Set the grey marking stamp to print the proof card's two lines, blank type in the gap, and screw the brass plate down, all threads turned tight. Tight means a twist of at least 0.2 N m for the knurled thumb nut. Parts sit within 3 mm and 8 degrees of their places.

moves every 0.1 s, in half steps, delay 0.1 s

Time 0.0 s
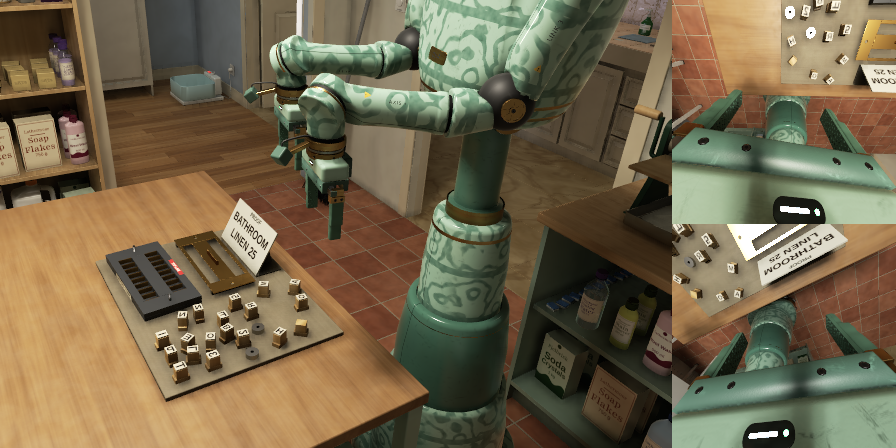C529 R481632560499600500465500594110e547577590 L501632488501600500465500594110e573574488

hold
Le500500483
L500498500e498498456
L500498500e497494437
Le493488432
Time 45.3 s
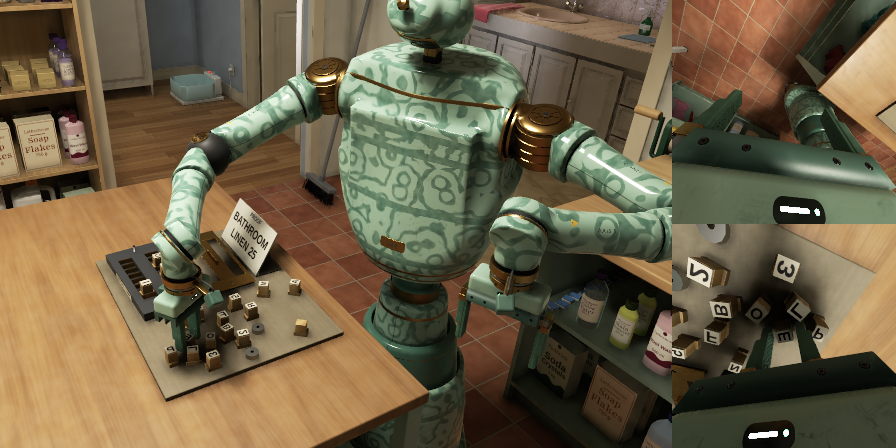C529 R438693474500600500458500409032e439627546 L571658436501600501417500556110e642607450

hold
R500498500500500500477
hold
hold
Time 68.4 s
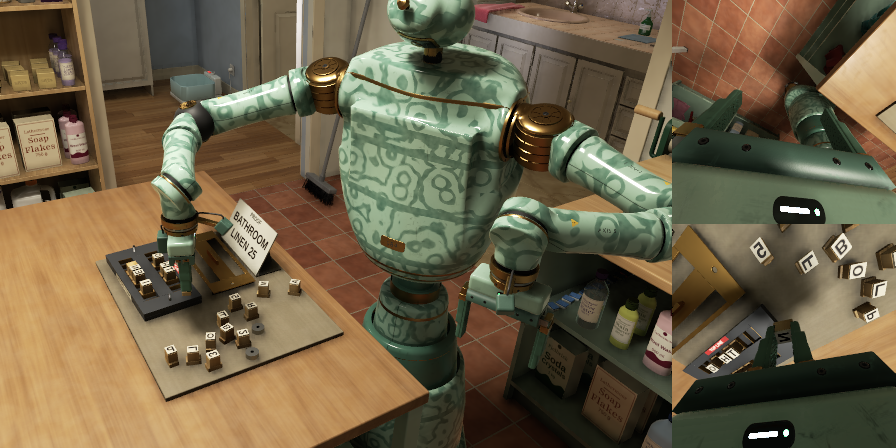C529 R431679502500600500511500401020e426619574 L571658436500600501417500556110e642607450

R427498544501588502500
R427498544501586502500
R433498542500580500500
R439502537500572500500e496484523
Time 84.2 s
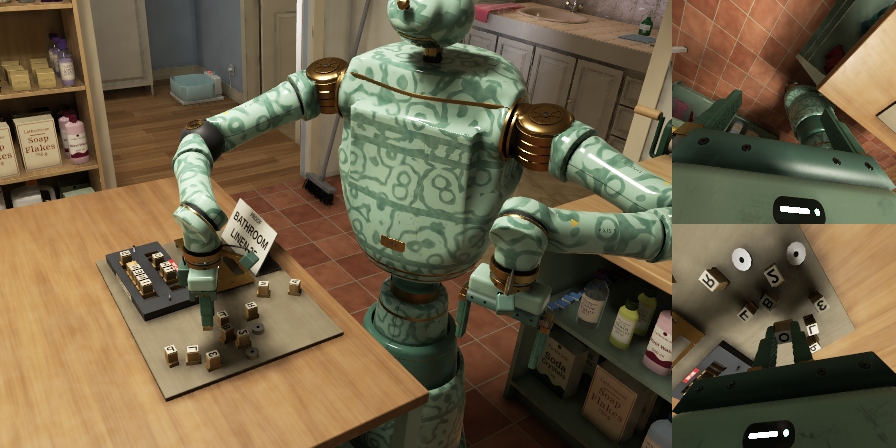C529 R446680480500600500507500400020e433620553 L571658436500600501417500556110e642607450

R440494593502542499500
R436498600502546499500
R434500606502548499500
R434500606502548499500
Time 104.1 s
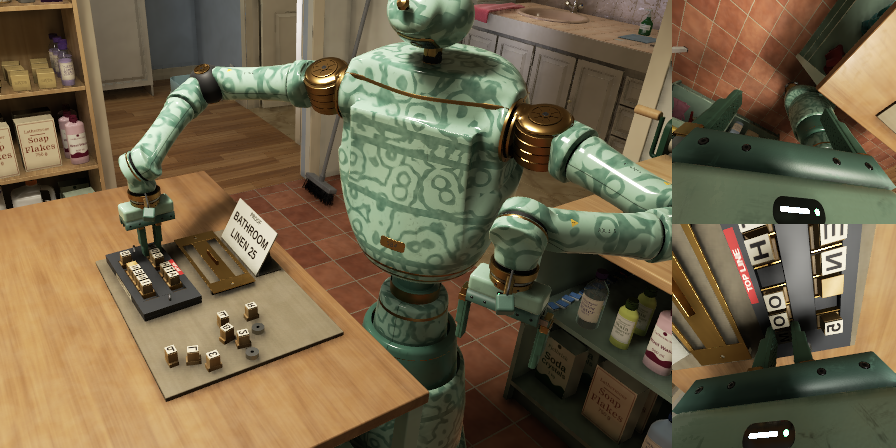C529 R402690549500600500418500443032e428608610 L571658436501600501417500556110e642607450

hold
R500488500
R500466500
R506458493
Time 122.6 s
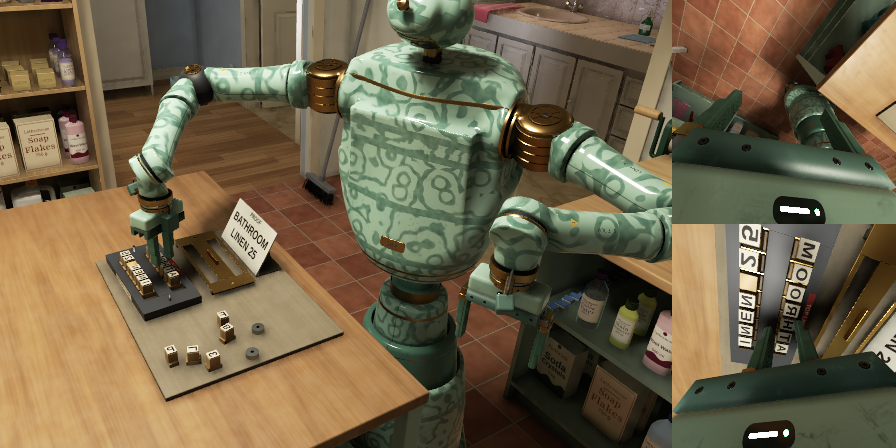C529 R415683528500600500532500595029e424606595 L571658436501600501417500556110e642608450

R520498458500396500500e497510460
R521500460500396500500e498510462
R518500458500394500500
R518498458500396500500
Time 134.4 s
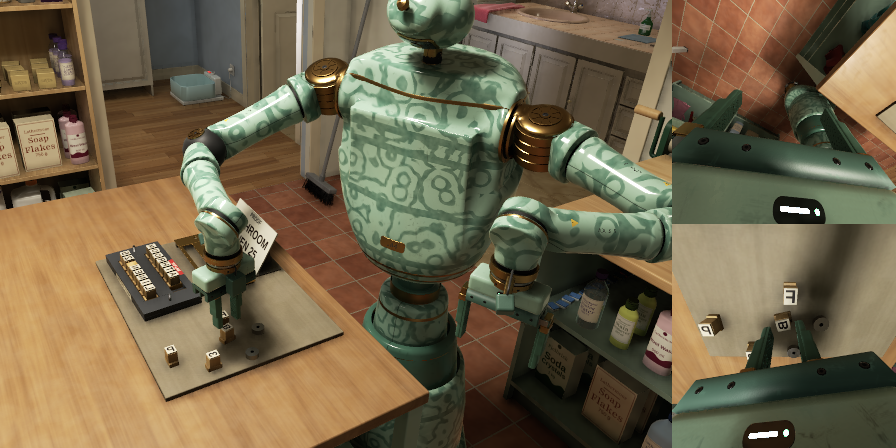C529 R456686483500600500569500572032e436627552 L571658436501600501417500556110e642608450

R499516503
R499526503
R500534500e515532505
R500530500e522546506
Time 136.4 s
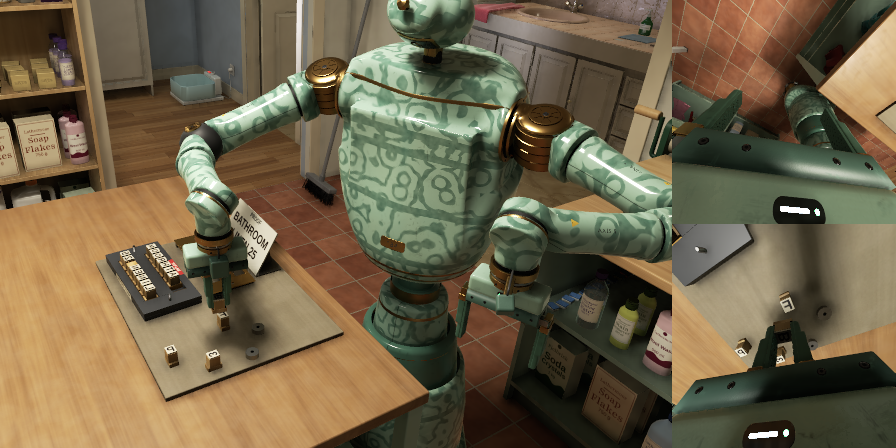C529 R450679489500600500598500520020e432625559 L571658436501600501417500556110e642607450

R469500536500598500500
R469500536500598500500
R469498536502598499500
R466498535502598499500
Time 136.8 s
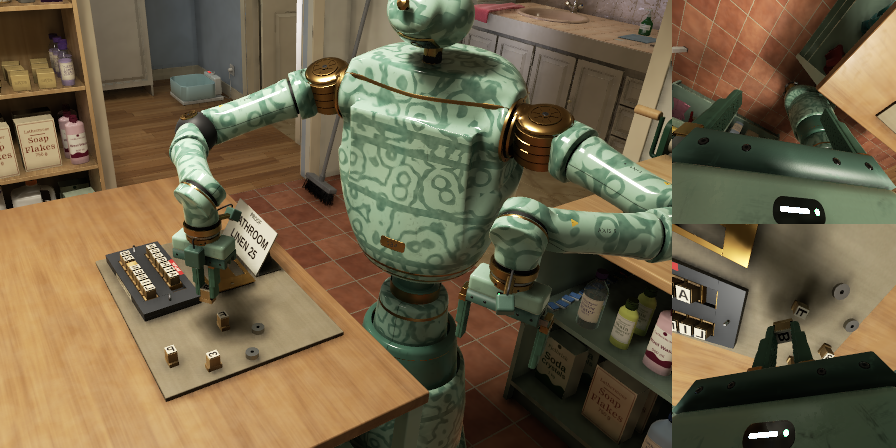C529 R443679496500600500587500450020e428621567 L571658436501600501417500556110e642607450

R467500537500598500500
R469500536501596502500
R469498536503598501500
R468498534502596499500
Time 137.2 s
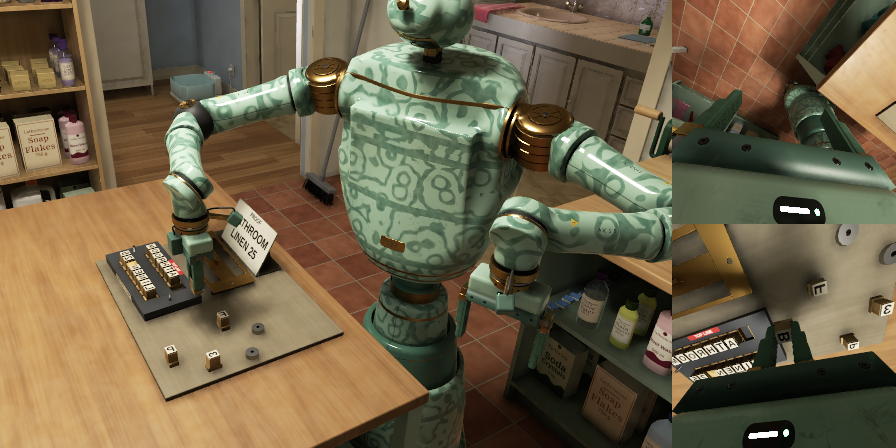C529 R436679504500600500532500405020e426618575 L571658436501600501417500556110e642607450

R469500536500598500500
R469500536501596502500
R467498537501598502500
R468498534500594500500
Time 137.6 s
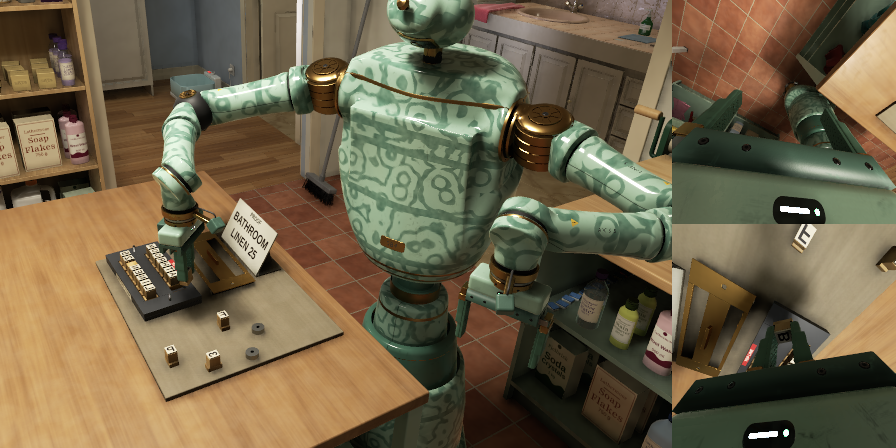C529 R429679512500600500461500408020e425615583 L571658436501600501417500556110e642607450

R471500531500586500500
R478504526500570500500
R486512519500548500500
R491516510500526500500
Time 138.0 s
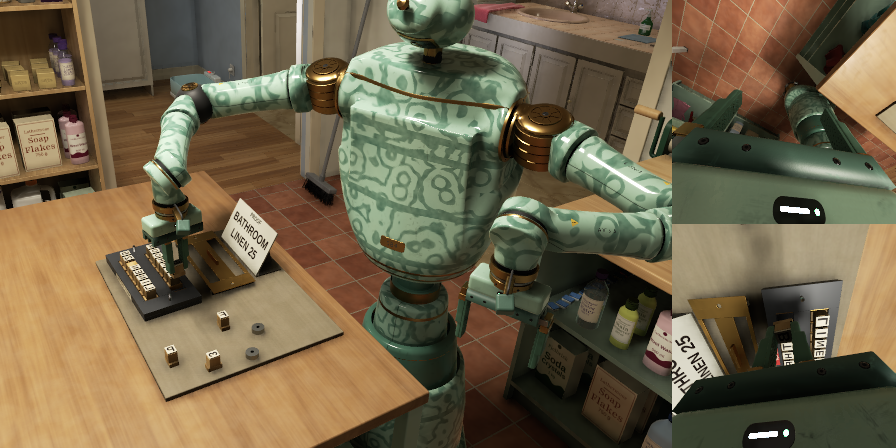C529 R424680517500600500420500439020e424613588 L571658436501600501417500556110e642607450

R497510503500510500500
R501502502
hold
hold
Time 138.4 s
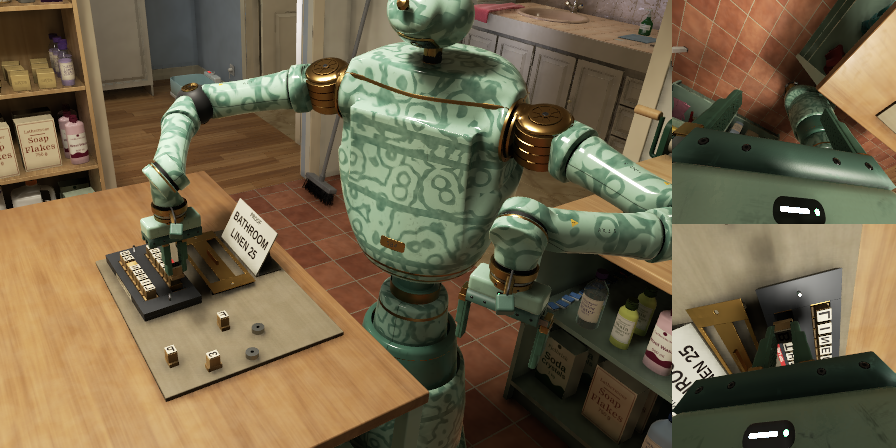C529 R424681517500600500418500443020e424614588 L571658436501600501417500556110e642607450

R500512500
R500526500
R501532502
R501528502
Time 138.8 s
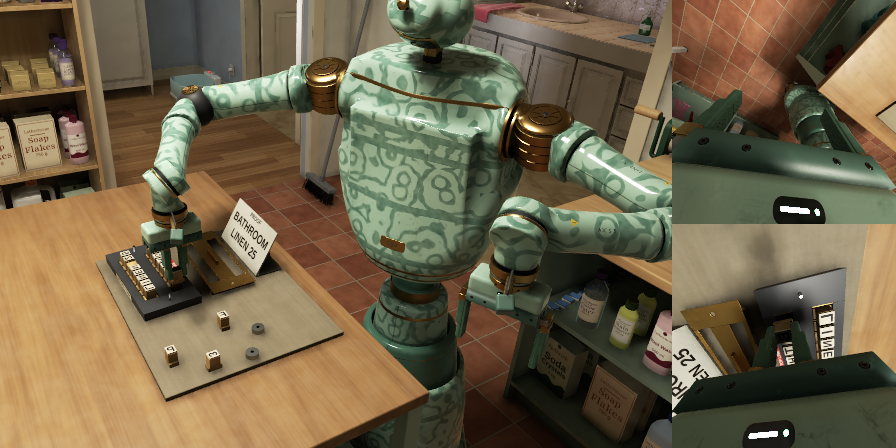C529 R424686517500600500418500443020e425616588 L571658436501600501417500556110e642607450

R501526502
R500522500
R501514502
hold
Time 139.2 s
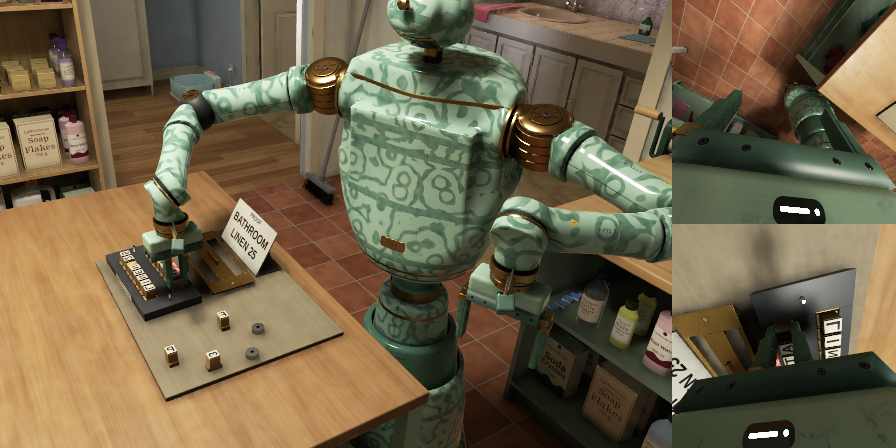C529 R424691517500600500418500443020e425618587 L571658436501600501417500556110e642607450

R501500502
hold
R501500502502500499512
hold
hold
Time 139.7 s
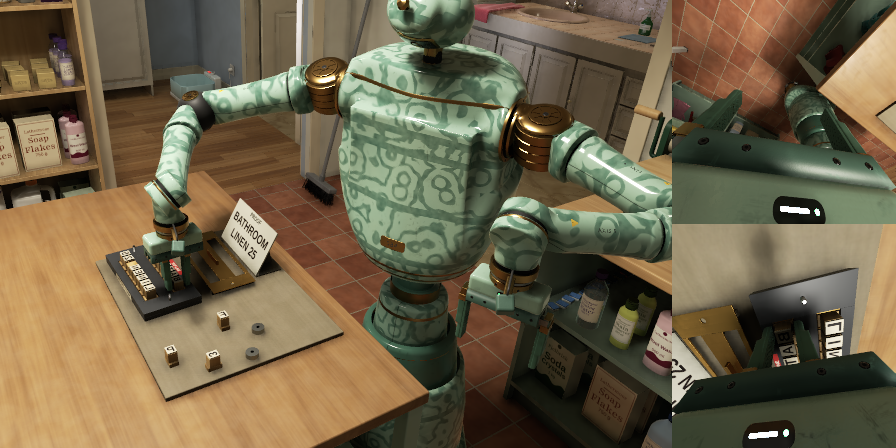C529 R424691518500600500418500443032e425618587 L571658436501600501417500556110e642607450

hold
R500494500
R500472500
R501454502
R504462511
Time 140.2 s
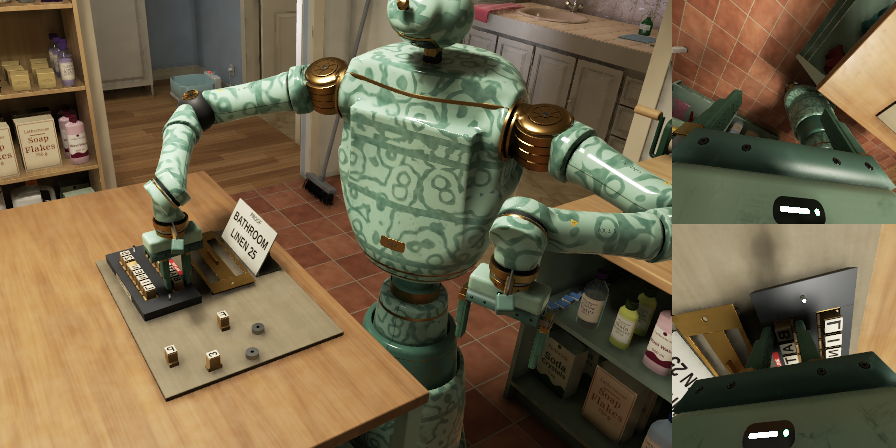C529 R424687517500600500418500443032e425616588 L571658436501600501417500556110e642607450

R510480524500502500500
R517492547
R523498568501502502500
R529500585501504502500
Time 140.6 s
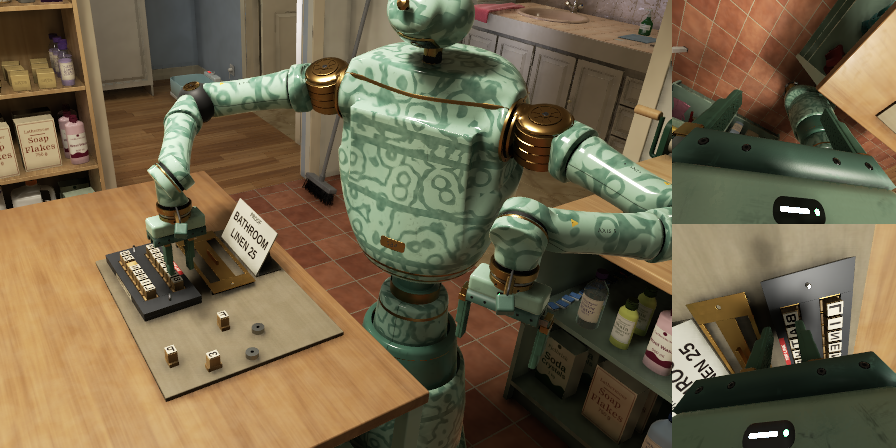C529 R426683525500600500417500444032e425613597 L571658436501600501417500556110e642607450

R533500590
R532498586500502500500
R528500577500502500500
R520508557
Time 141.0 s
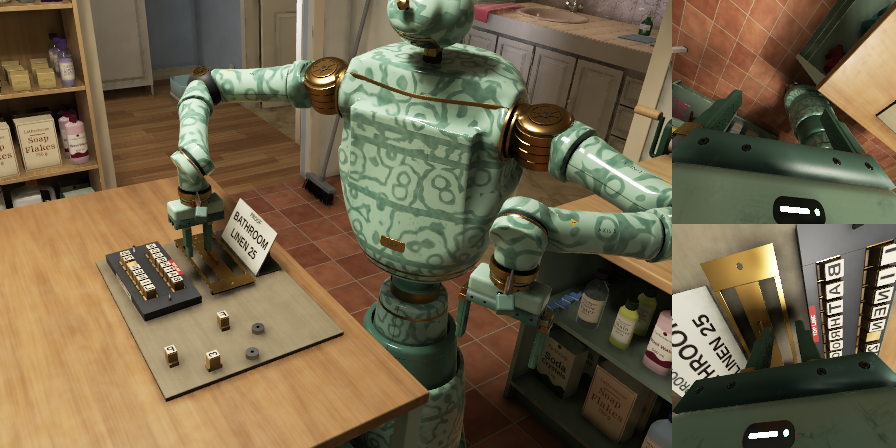C529 R433683543498600500416498446032e429607614 L571658436500600501417500556110e642607450

R511516534502502499500
R505514517
R502504506
hold
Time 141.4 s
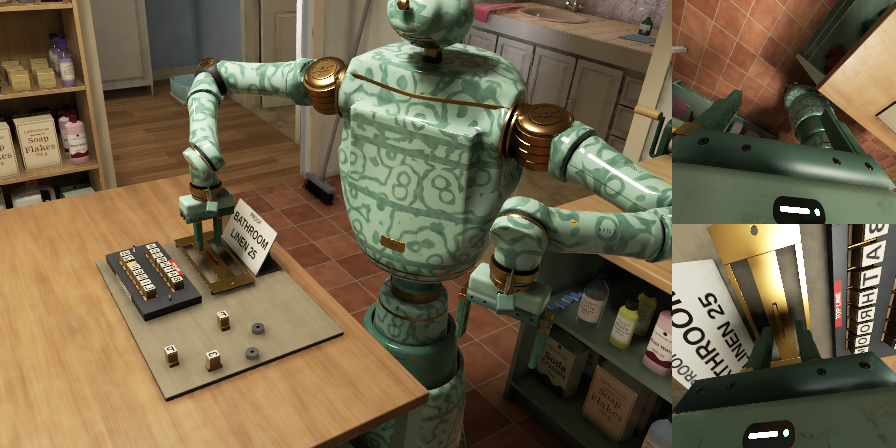C529 R435685549498600500415499447032e430606617 L571658436501600501417500556110e642607450

hold
R506508504499500498500
R511520506501500497500
R509534505
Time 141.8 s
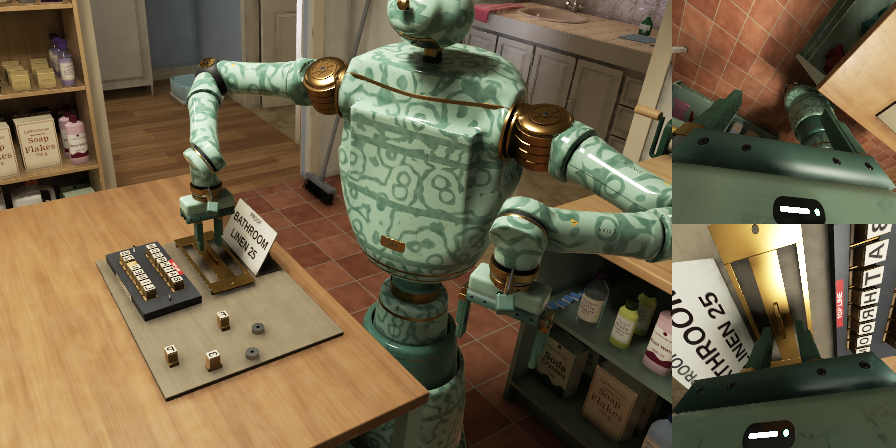C529 R436687550499600500415500447032e430606617 L571658436501600501417500556110e642607450

R503540501
R500530500
R501514502
hold
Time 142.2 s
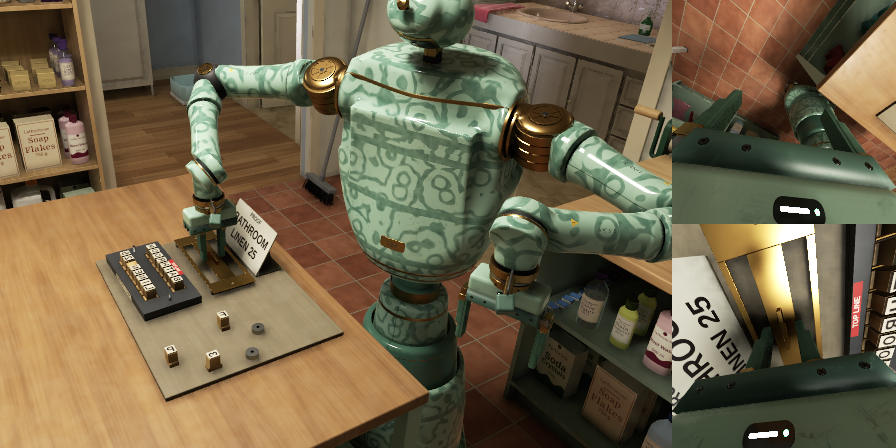C529 R436694550500600501415500447032e430609615 L571658436501600501417500556110e642607450

R501500502
hold
R500500500500500500468
hold
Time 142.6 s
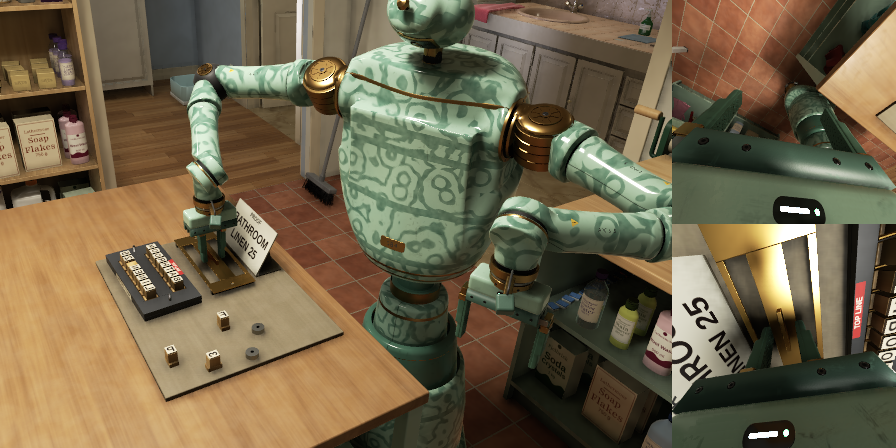C529 R437694550500600501415500447023e430609615 L571658436501600501417500556110e642607450

hold
hold
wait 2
R502492499
R502484499
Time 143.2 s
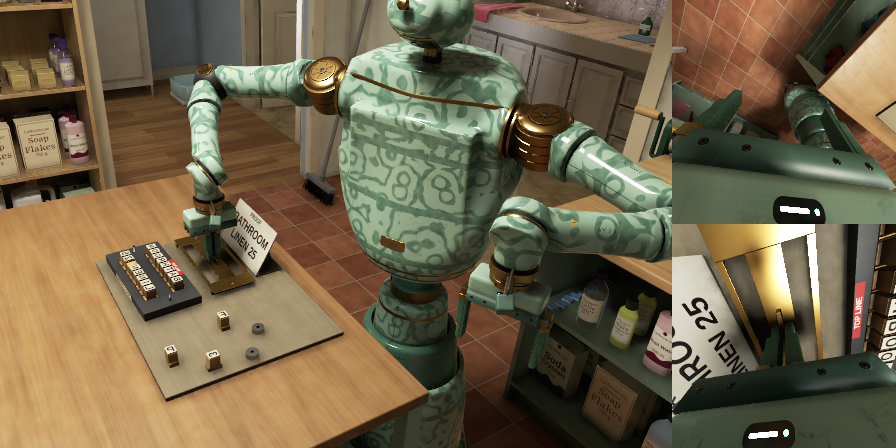C529 R437694550500600501415500447006e430609615 L571658436501600501417500556110e642607450

R500472500
R500464500
R500454500497500499500
R499452498
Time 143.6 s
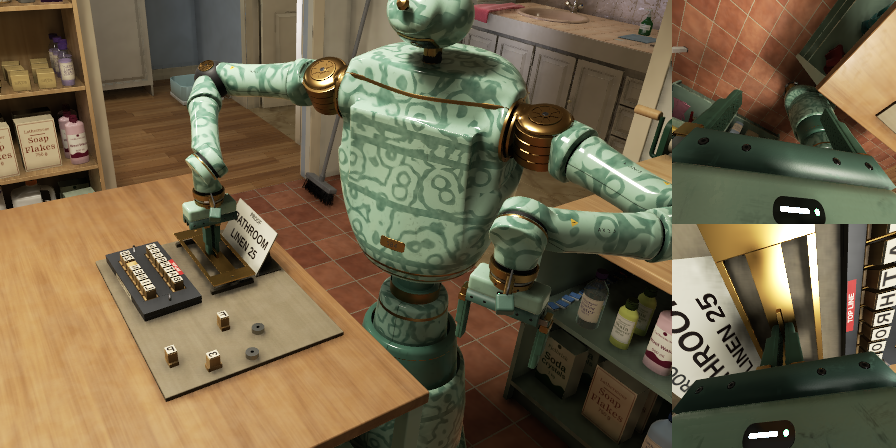C529 R437687550500600500415500447006e430606617 L571658436501600501417500556110e642607450

R491464493
R476478484
R455490468500498500500
R437494454
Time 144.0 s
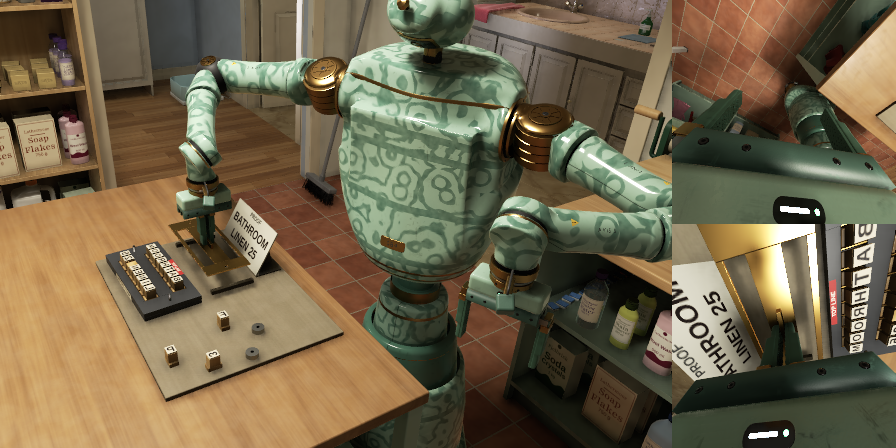C529 R431682547500600500416500446006e430606616 L571658436501600501417500556110e642607450

R424496444500496500500
R419496442e482514443
R420496444499498503500
R426496450499498503500
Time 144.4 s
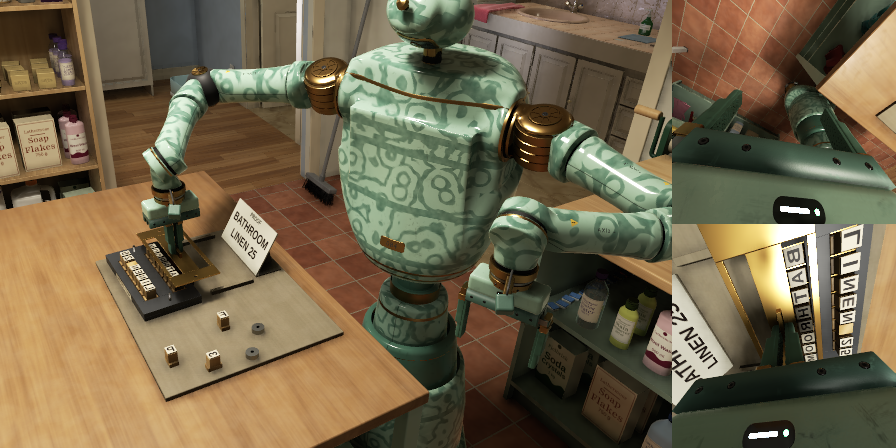C529 R415682535501600500417501444006e426609604 L571658436501600501417500556110e642608450

R447504463499498503500
R468510478
R486508491
hold
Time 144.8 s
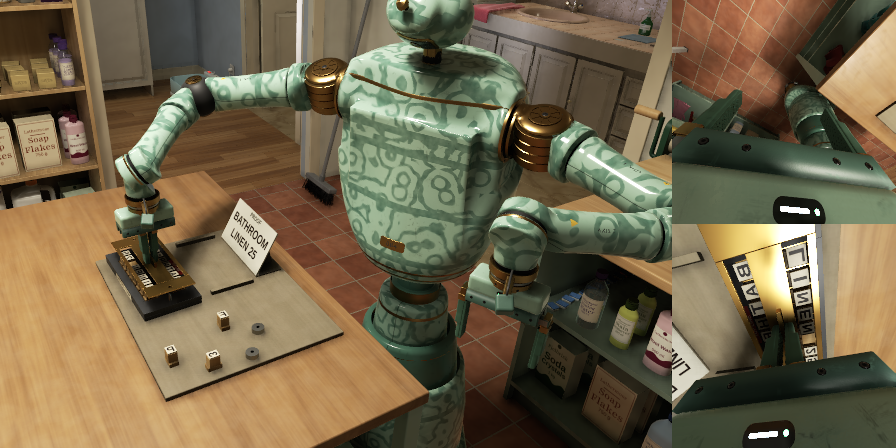C529 R406684529500600500418500443006e425612597 L571658436501600501417500556110e642607450

hold
hold
R501500502
R501506502500498500500
R501508502
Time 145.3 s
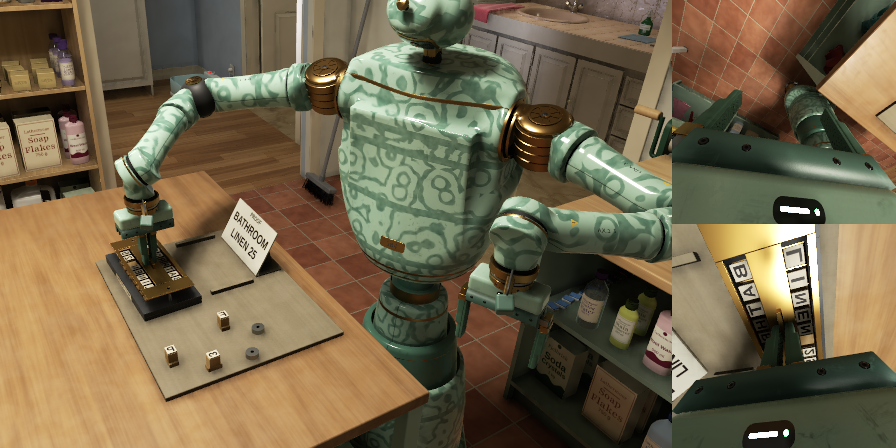C529 R406684529500600500418500443006e425612597 L571658436501600501417500556110e642607450

R501506502
R503508501
R503512501
hold
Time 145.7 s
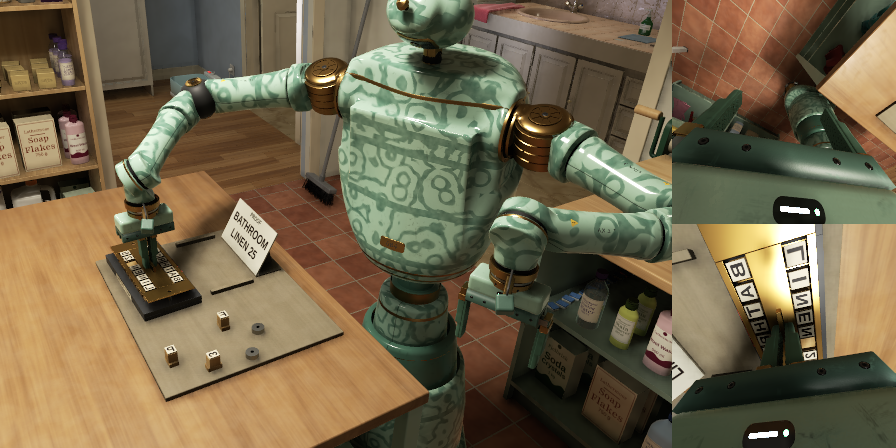C529 R406687529500600500418500443006e425613596 L571658436501600501417500556110e642607450

R501500502
hold
hold
R502502499
R502510499
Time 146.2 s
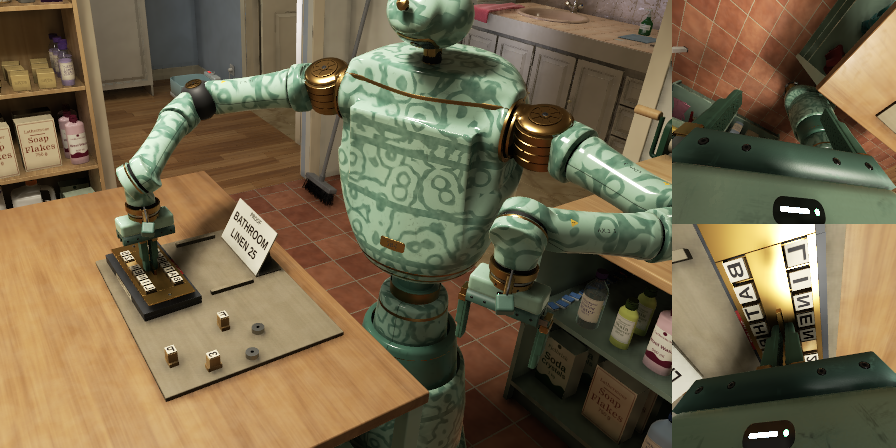C529 R406689529500600500418500443006e425614596 L571658436501600501417500556110e642607450

R501512502
R501508502
hold
hold
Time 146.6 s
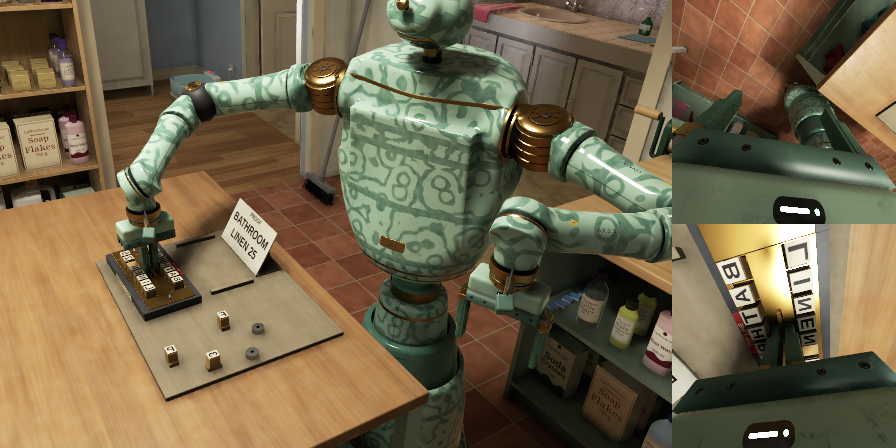C529 R406691529499600501418500443006e425615595 L571658436501600501417500556110e642607450

hold
R501502502499500498510
R501502502499500498508
hold
hold
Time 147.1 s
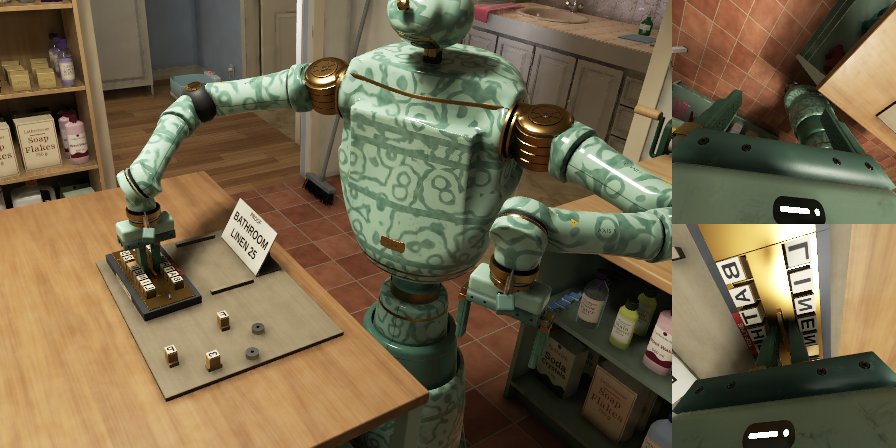C529 R406691529500600500418500443014e425615595 L571658436501600501417500556110e642607450

R500484500
R500458500
R507452495500496500524
R518470491500488500500
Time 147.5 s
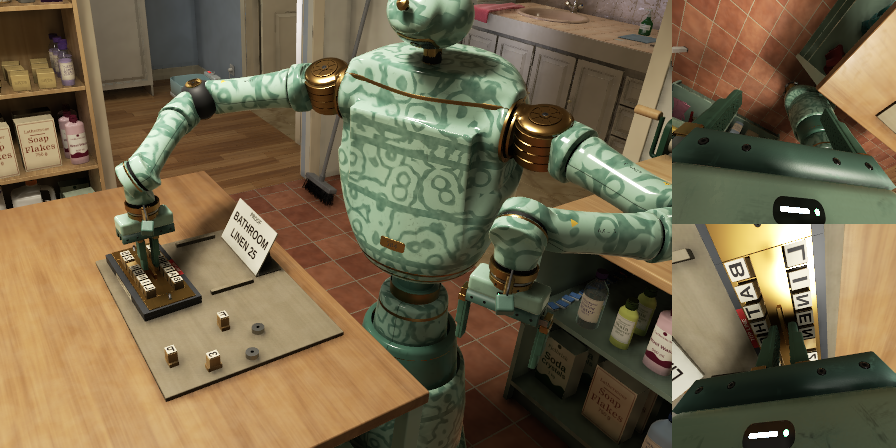C529 R407685529500600500419500442032e425613597 L571658436501600501417500556110e642607450

R537488479500474500500
R559496464500458500500
R578498452500444500500
R590498445500434500500
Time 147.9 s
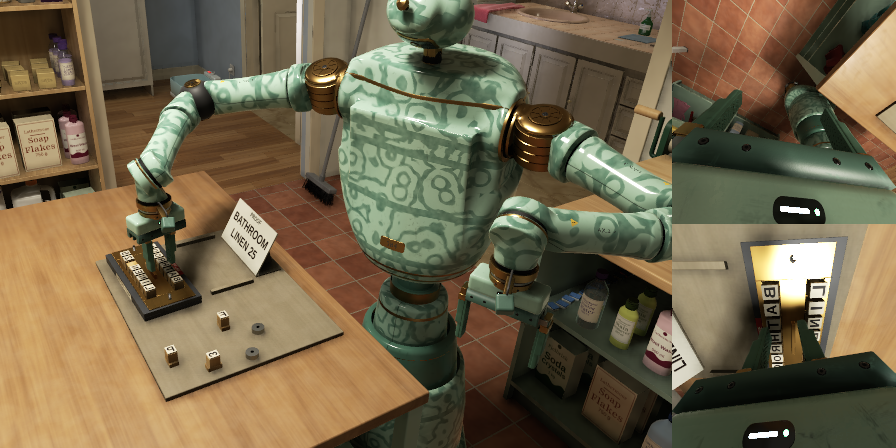C529 R418683522500600500438500421038e425614592 L571658436501600501417500556110e642608450

R598498442499432498500
R598500442499432498500e503516437
R598500442500430500500e505514431
R596498443500430500500
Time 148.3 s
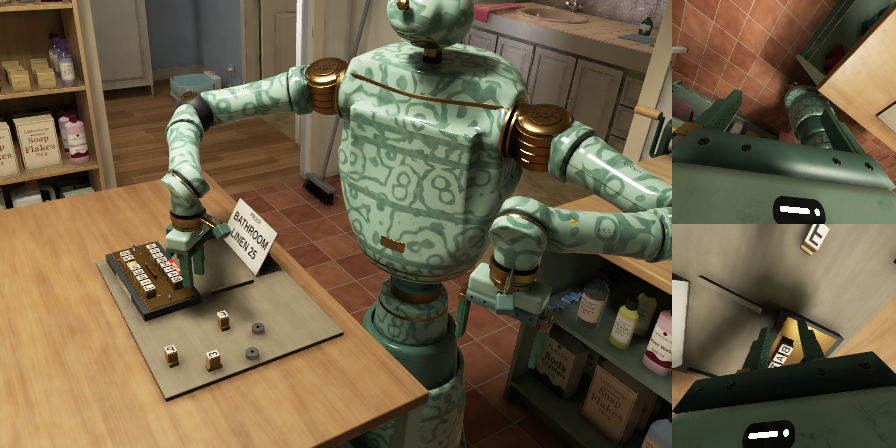C529 R439683509500600500485500401038e425617579 L571658436501600501417500556110e642607450

R596498443500432500500
R595498441499432498500
R592504444499434498500
R585512449500440500500
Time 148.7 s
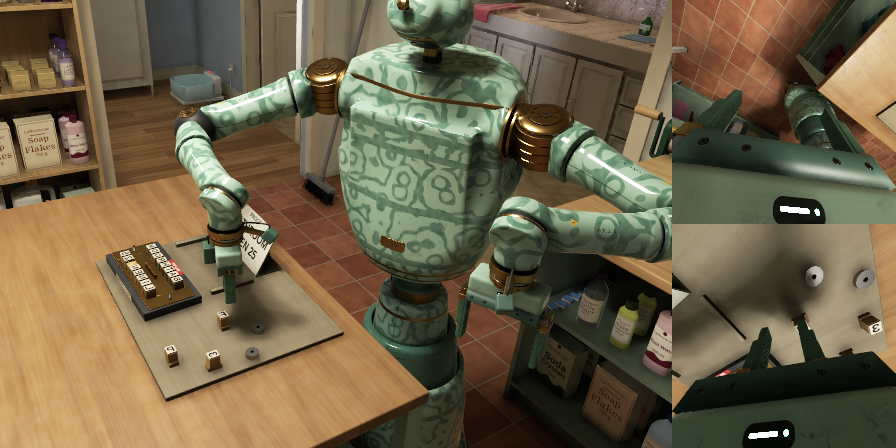C529 R459683497500600500536500407038e430622562 L571658436501600501417500556110e642607450

R570518459500450500500
R547522473497466499500
R526520485497482499500
hold
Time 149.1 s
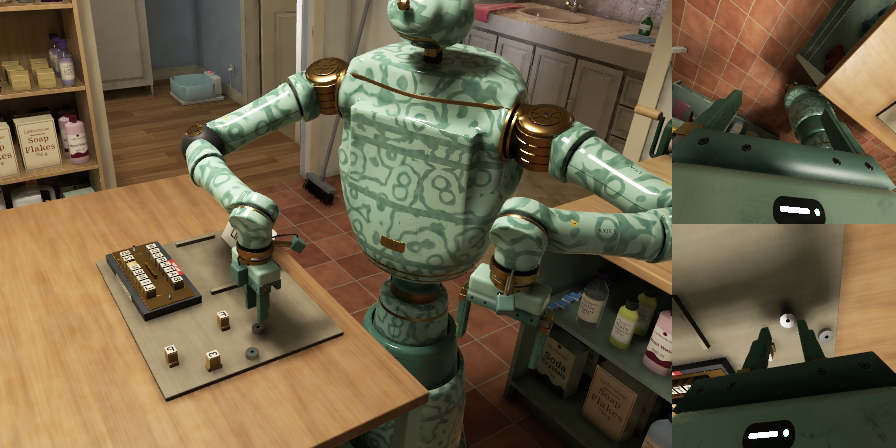C529 R470688490500600500560500420038e435626553 L571658436501600501417500556110e642607450

hold
hold
hold
R497508499
R497518497
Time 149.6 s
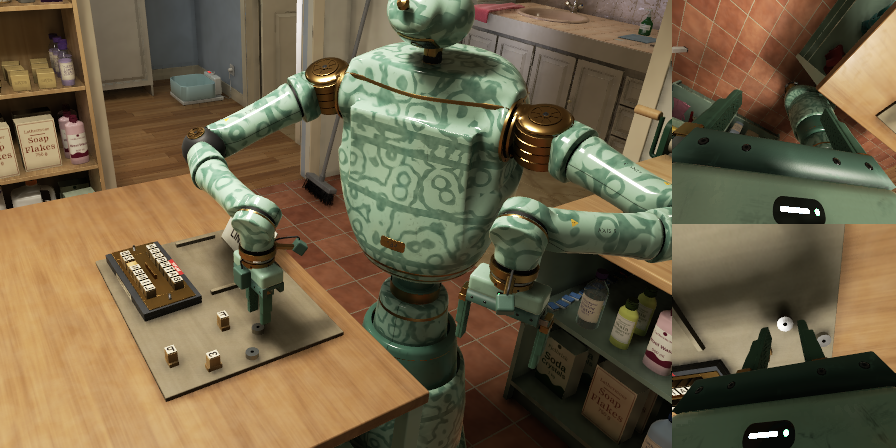C529 R470688490500600500560500420038e435627553 L571658436501600501417500556110e642607450

R497534497
R500542500
R501532502
R500514500500500500475
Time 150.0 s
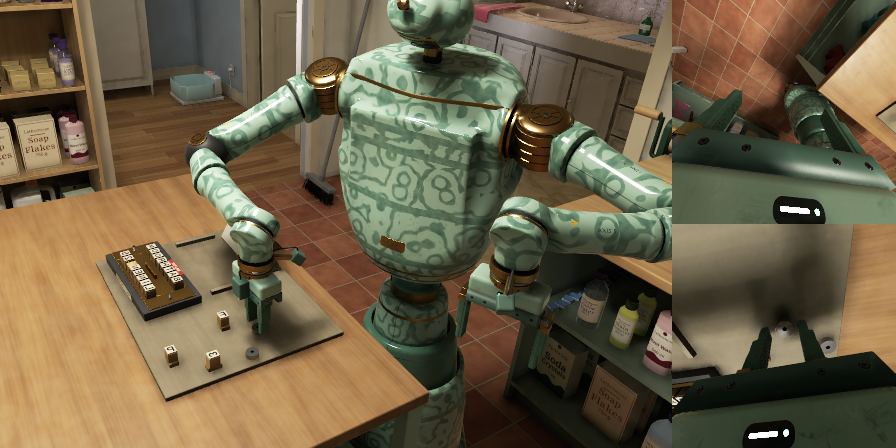C529 R470696490500600500560500420038e437631553 L571658436501600501417500556110e642607450

R500504500
hold
hold
R501498502
R501484502
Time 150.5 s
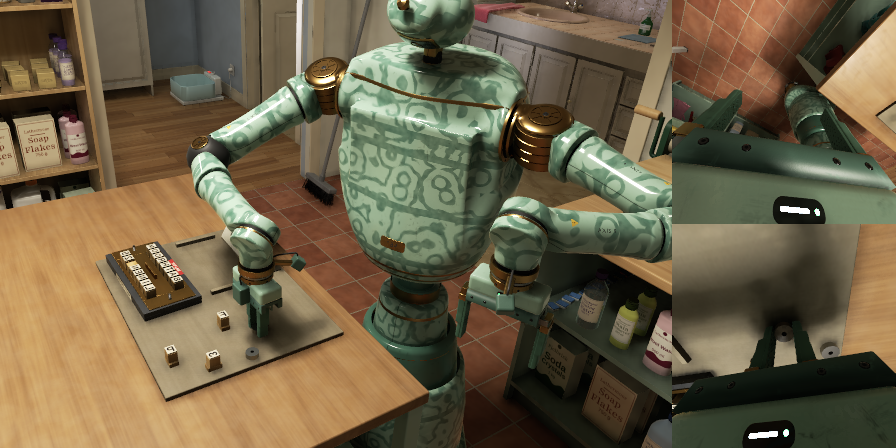C529 R470697490500600500560500420025e437631553 L571658436501600501417500556110e642607450

R500468500
R500454500
R498450501500498500500
R487452505500490500500
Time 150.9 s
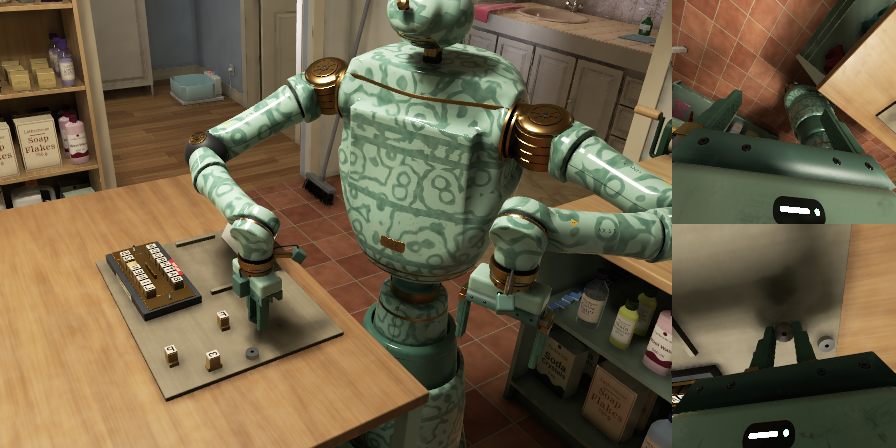C529 R470689490500600500560500420025e435627553 L571658436501600501417500556110e642607450

R474462510500480500500
R449474518500462500500
R424486526502446499500
R406494533502434499500
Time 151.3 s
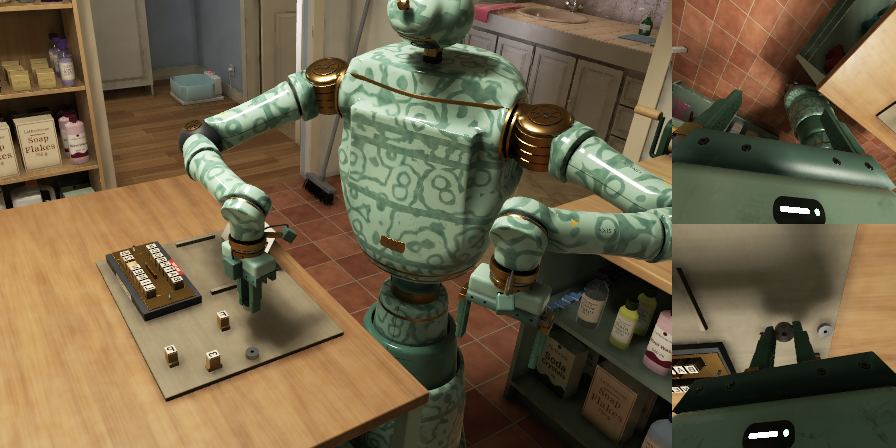C529 R462682492500600500575500434025e431623560 L571658436500600501417500556110e642607450

R396498537500426500500
R394500537498422501500
R396500537498422501500
R404500534500428500500
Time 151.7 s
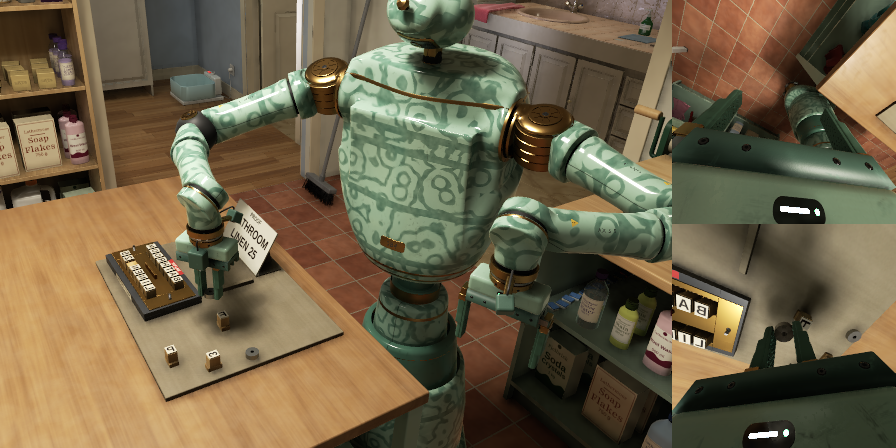C529 R440682500500600500599500483025e428623572 L571658436500600501417500556110e642607450

R415500529500436500500
R438508522501452502500
R463514515501470502500
R483512507500486500500
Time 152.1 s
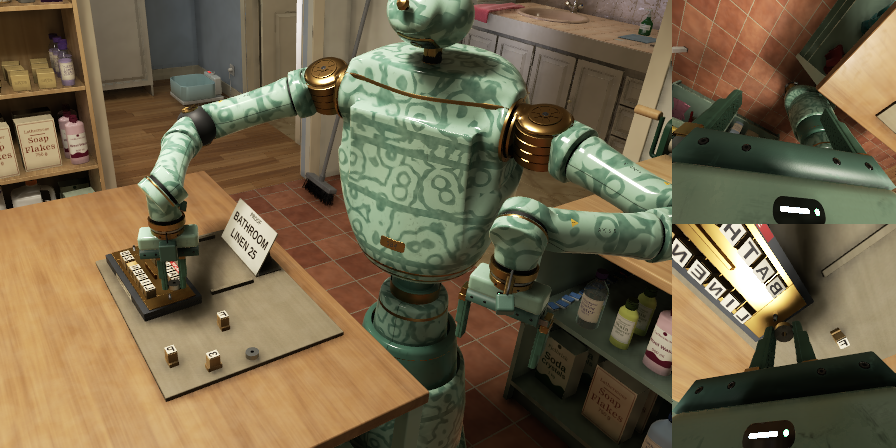C529 R424683505500600500597500524025e427623577 L571658436501600501417500556110e642607450

R494504502498496501500
hold
hold
R500504500
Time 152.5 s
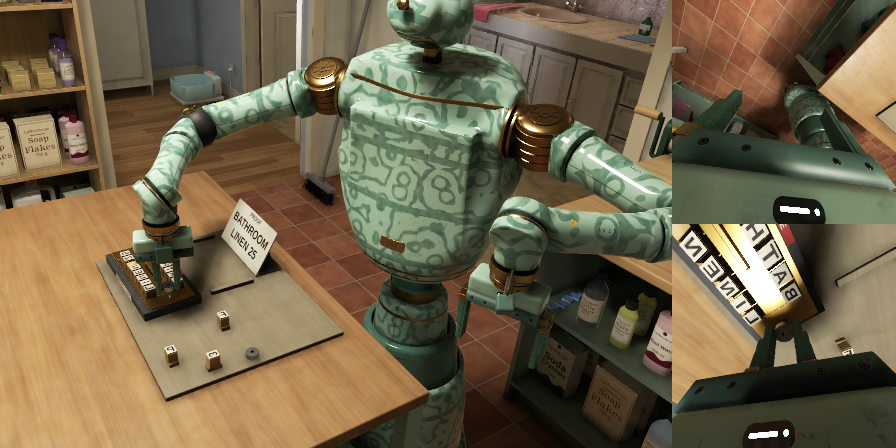C529 R422684506500600500596500528025e427624578 L571658436501600501417500556110e642607450

R500510500
R500512500
R501510502
R501508502
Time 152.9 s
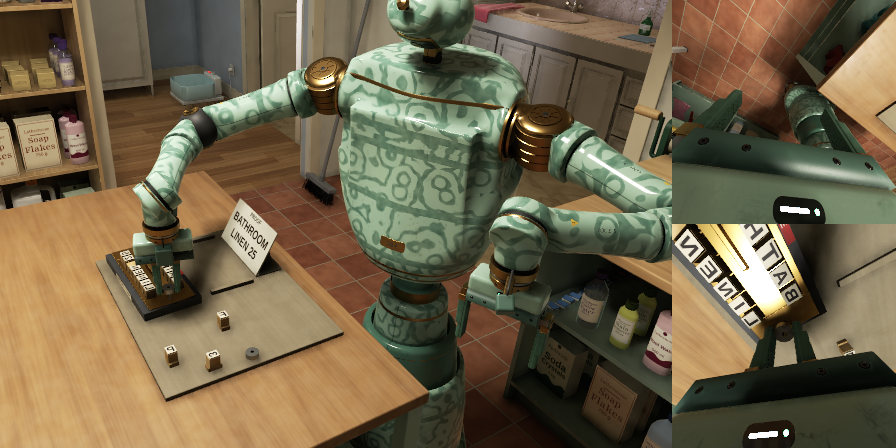C529 R422687506500600500596500528025e428625578 L571658436501600501417500556110e642607450

R500508500
R500510500
R500512500
hold
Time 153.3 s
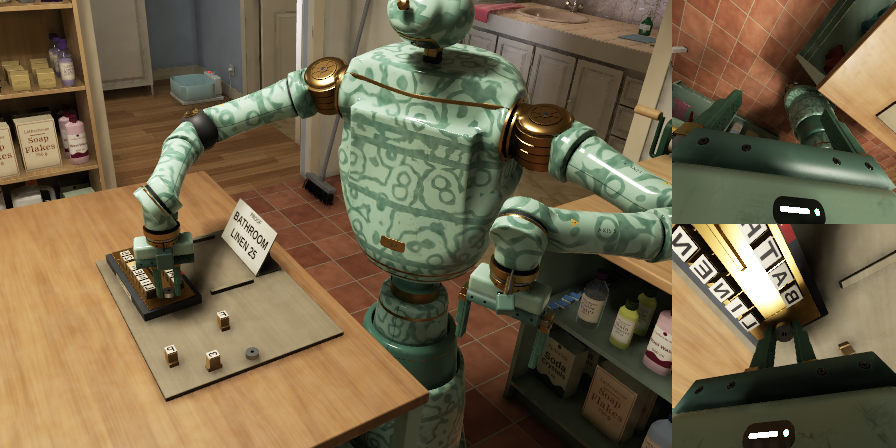C529 R422689506500600500596500528025e428626577 L571658436501600501417500556110e642607450

hold
hold
R500500500500548500500
R500500500501598502500
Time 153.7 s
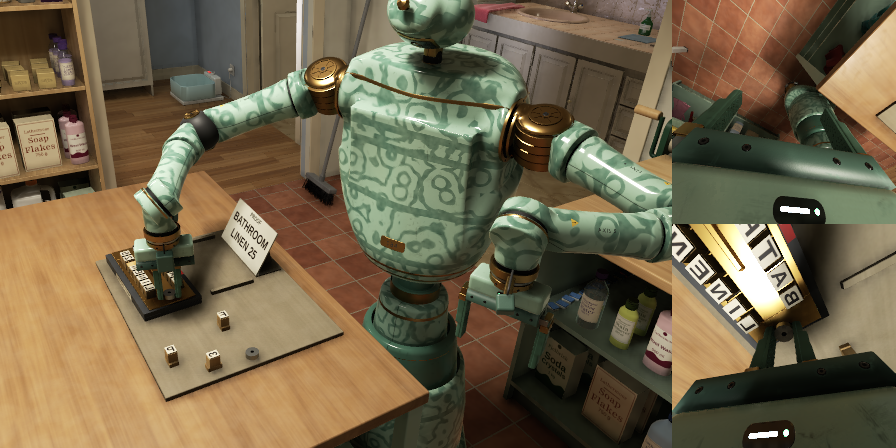C529 R422689506500600500597500524025e428626577 L571658436501600501417500556110e642607450

R500500500501620502500
R500500500501618502500
R500500500501618502500
R498500501500618500500
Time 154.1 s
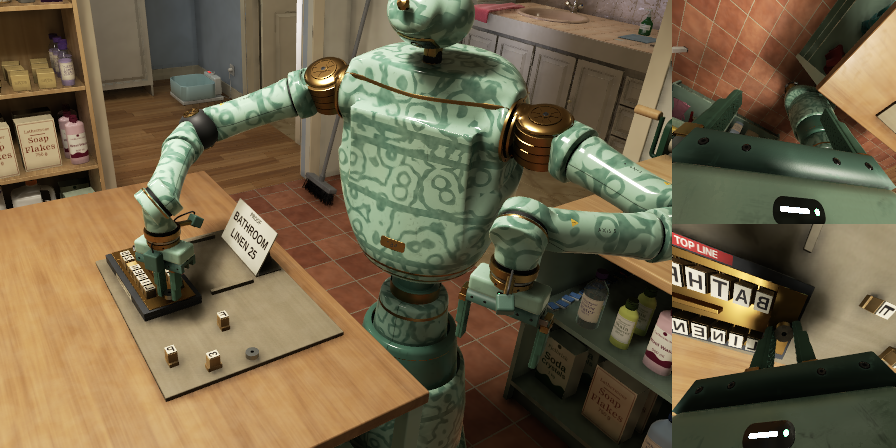C529 R422689506500600500581500442025e428624577 L571658436501600501417500556110e642607450

R499500503500620500500
R499500503501620502500
R499500503503620501500
R499500503502620499500
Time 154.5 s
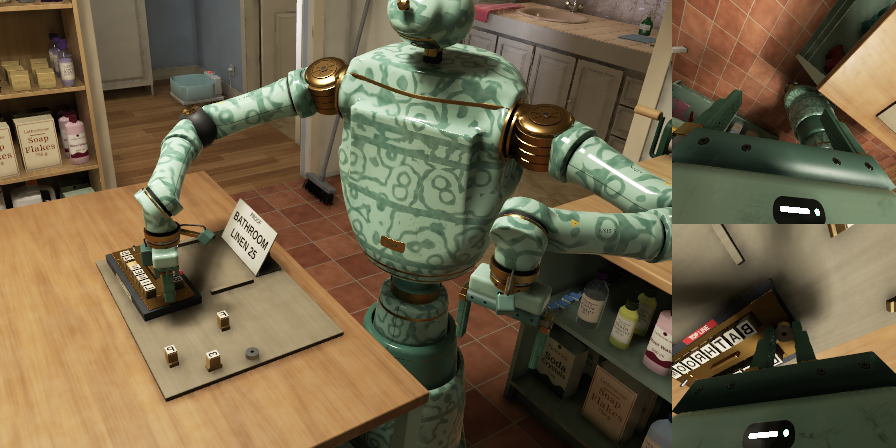C529 R422689506500600499507499400025e427623577 L571658436501600501417500556110e642607450

R499500503500620500500
R499500503503620501500
R499500503502620499500
R499500503500620500500e497486497
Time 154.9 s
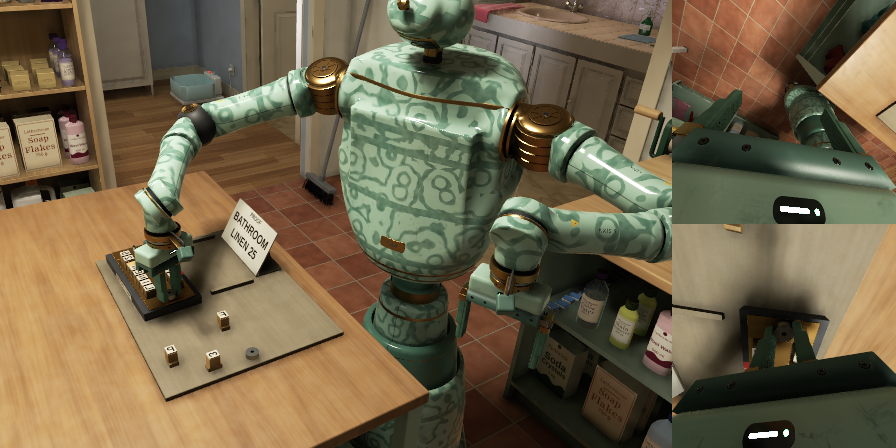C529 R422689506500600500427500432025e427622577 L571658436501600501417500556110e642607450

R499500503500618500500
R499500503502618499500
R501500504502620499500
R501500504500620500500
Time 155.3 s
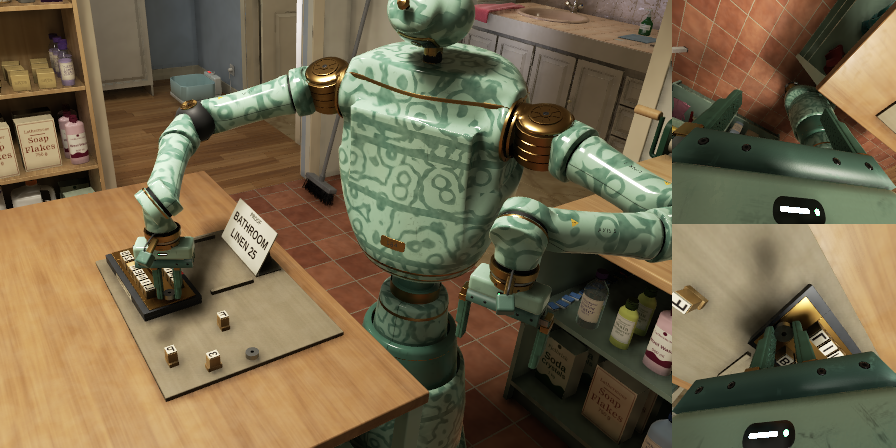C529 R422690506500600500401500513025e426619577 L571658436501600501417500556110e642607450

R501500502500620500500
R501500502502618499500
R501500502502620499500
R501500502500620500500
